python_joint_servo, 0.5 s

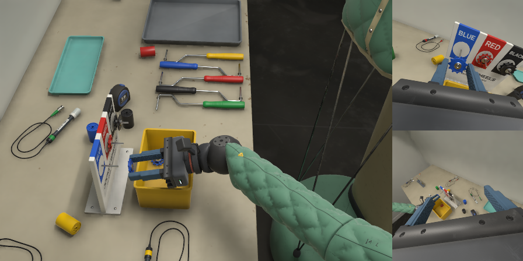R joints 41 71 -16 140 -109 57 30, 622 -269 1368, 74 53 -40, 57 -82 -3, 110. L joints 52 53 -86 117 -29 -54 -76, 777 184 945, 96 -19 -19, -17 -98 9, 40. Torso joints 788. Camera 782 883 1762, -15 -69 -71, -98 21 0
right.servo_j([0.707, 1.239, -0.286, 2.445, -1.896, 0.989, 0.518])
right.gripper.move(0.110)
left.servo_j([0.908, 0.929, -1.506, 2.037, -0.506, -0.950, -1.329])
left.gripper.move(0.040)
torso.move(0.788)

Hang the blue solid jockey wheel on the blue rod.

left.servo_j([0.855, 0.909, -1.486, 1.956, -0.831, -0.888, -1.224])
left.gripper.move(0.030)
